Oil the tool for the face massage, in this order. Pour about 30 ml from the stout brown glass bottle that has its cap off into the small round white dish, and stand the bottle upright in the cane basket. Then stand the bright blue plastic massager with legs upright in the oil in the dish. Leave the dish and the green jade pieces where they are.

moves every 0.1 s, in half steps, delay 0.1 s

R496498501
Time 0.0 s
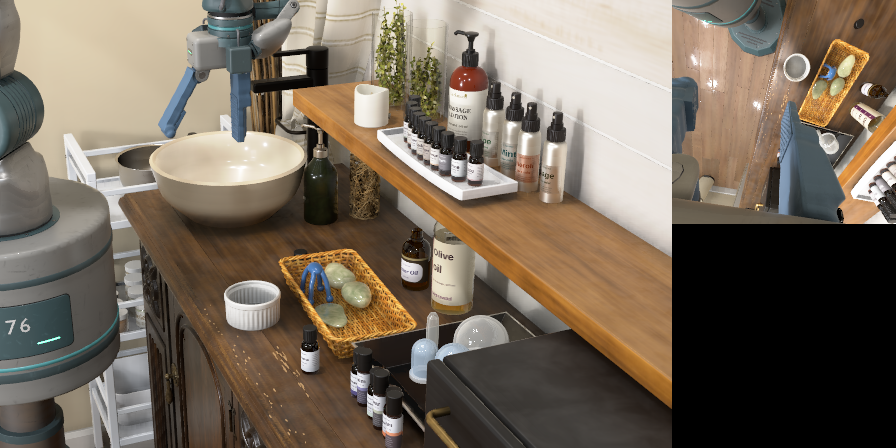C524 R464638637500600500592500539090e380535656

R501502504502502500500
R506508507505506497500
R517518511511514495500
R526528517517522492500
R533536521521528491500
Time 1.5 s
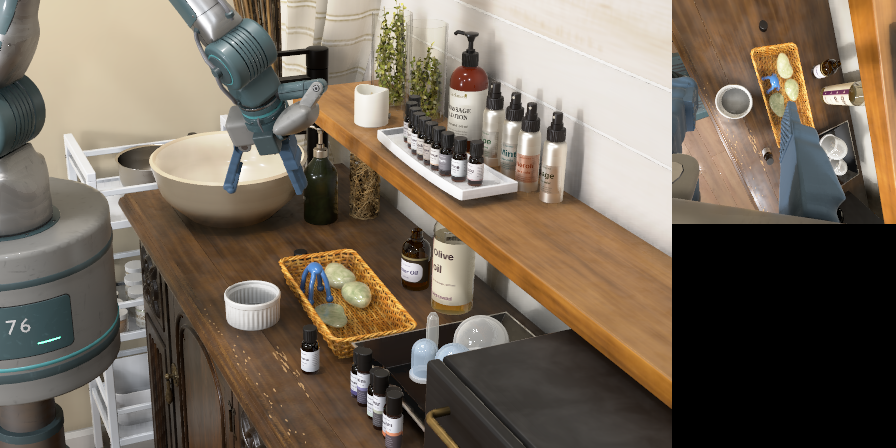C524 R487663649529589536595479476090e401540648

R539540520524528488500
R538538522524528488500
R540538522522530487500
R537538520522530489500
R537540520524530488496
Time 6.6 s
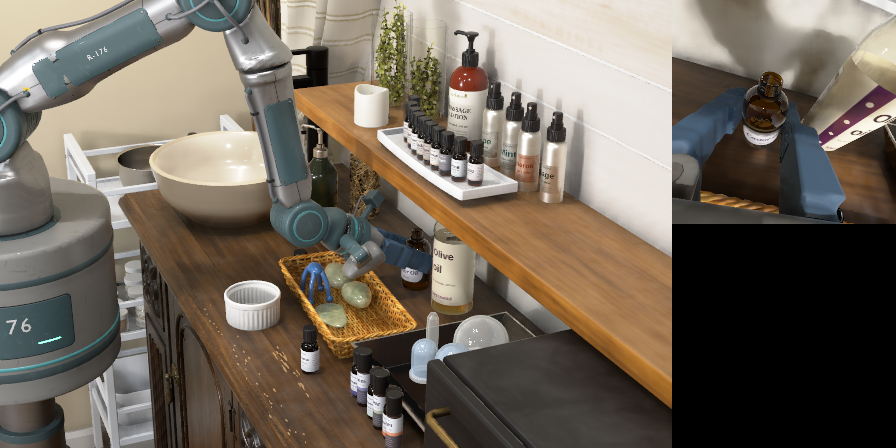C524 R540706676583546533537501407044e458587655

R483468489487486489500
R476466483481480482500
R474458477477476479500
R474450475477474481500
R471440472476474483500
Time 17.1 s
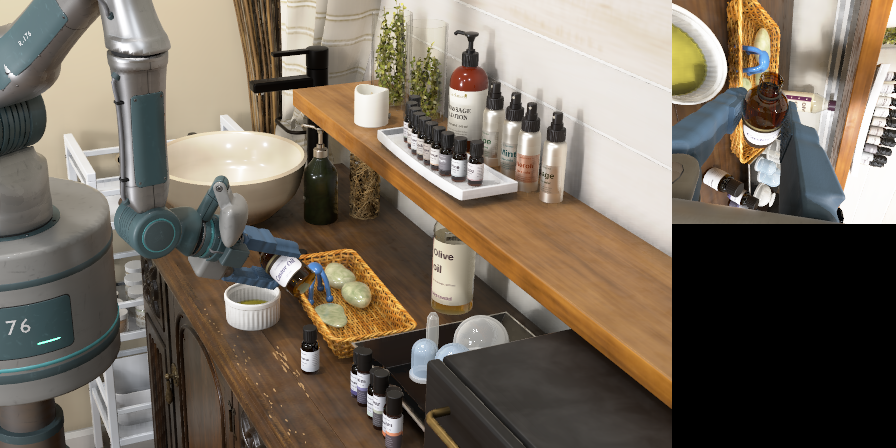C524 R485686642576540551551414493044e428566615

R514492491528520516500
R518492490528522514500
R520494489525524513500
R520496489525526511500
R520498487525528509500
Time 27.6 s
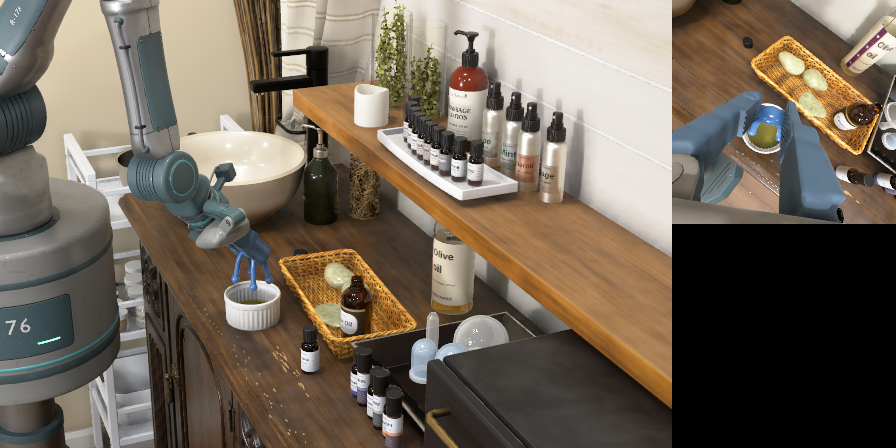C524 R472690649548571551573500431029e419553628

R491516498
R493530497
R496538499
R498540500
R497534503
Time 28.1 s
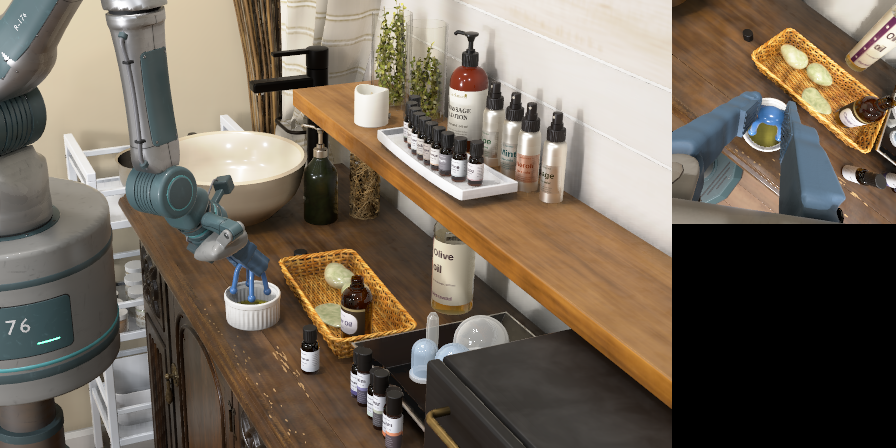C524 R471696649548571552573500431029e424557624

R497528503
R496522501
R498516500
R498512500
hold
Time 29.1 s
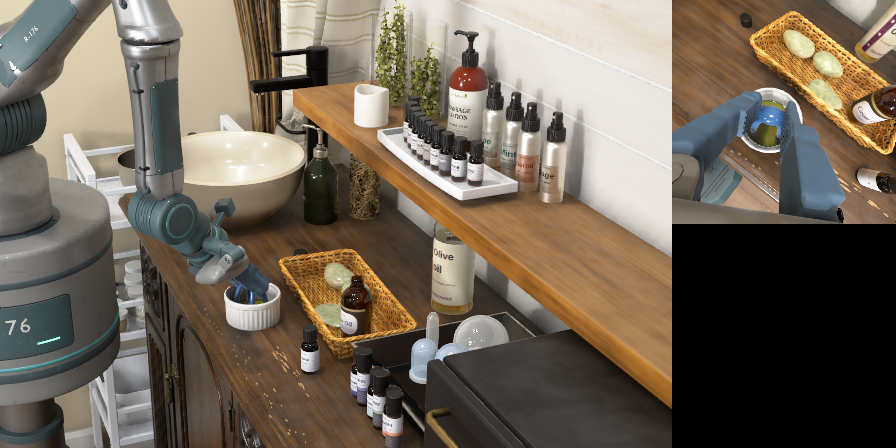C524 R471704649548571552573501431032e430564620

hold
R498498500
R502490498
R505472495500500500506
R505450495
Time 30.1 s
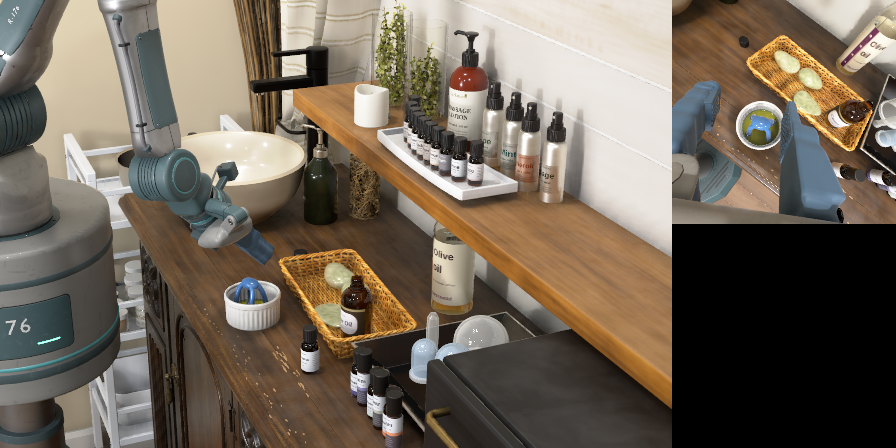C524 R474687646549571551573500431081e416551629

R503456495
R500474498
hold
hold
hold
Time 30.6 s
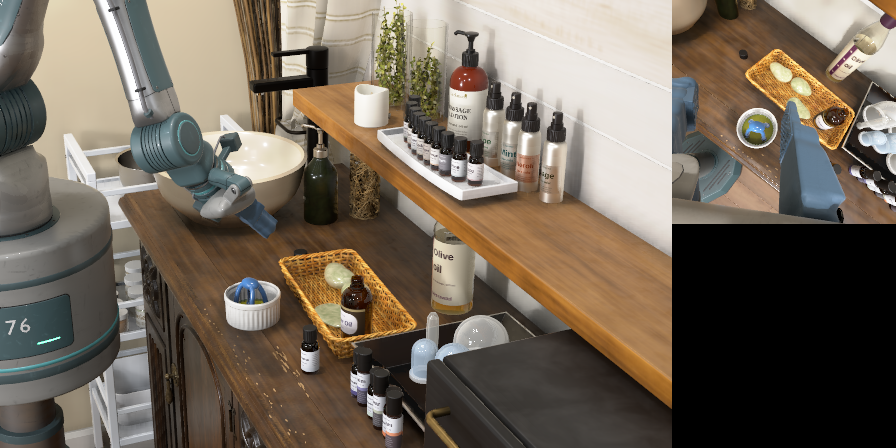C524 R475677645548571551573500431089e409546634

hold
hold
hold
hold
hold
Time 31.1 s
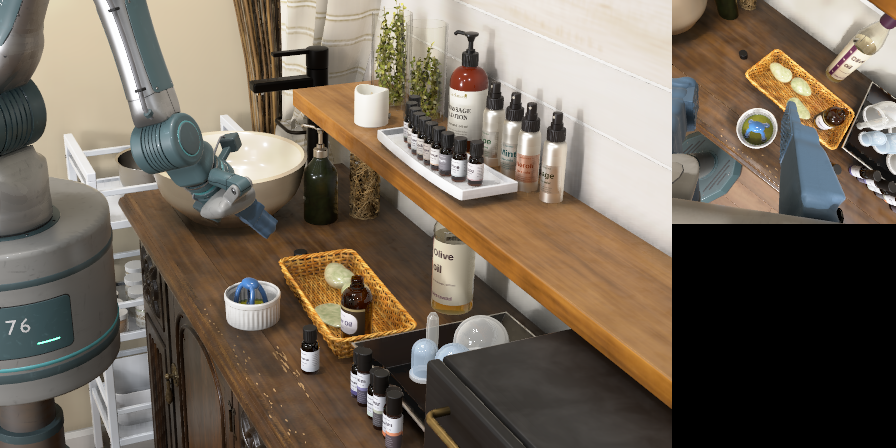C524 R475677645548571551573500431089e409546634

hold
hold
hold
hold
hold
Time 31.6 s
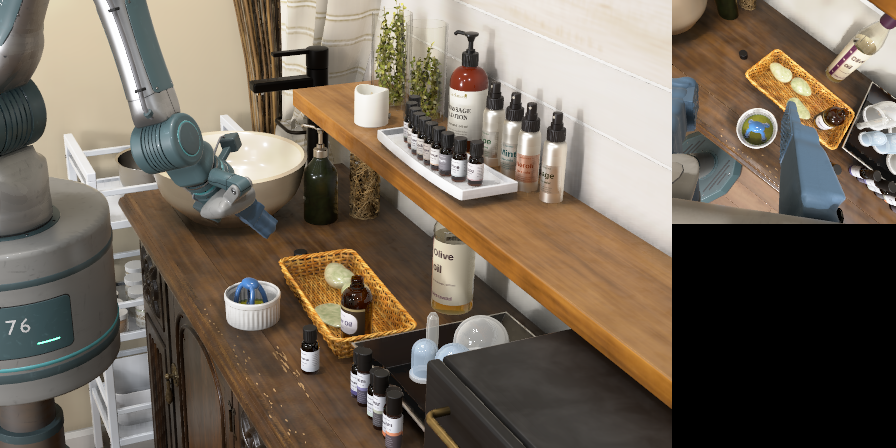C524 R475677645548571551573500431089e409546634

hold
hold
hold
hold
hold
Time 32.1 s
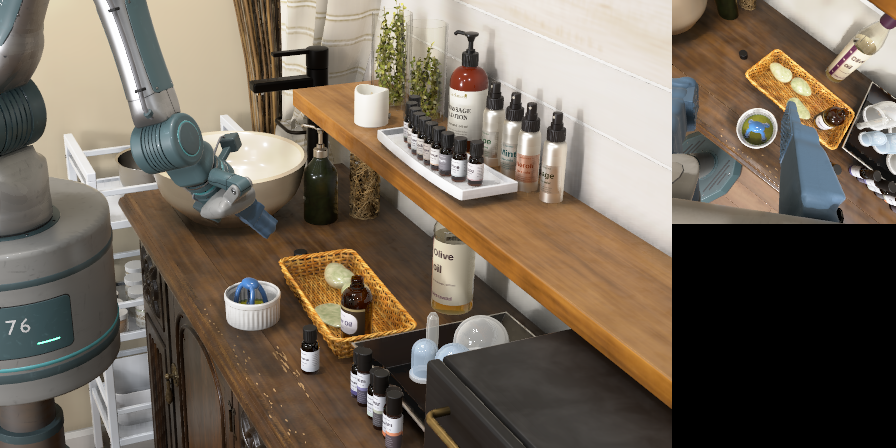C524 R475677645548571551573500431089e409546634

done
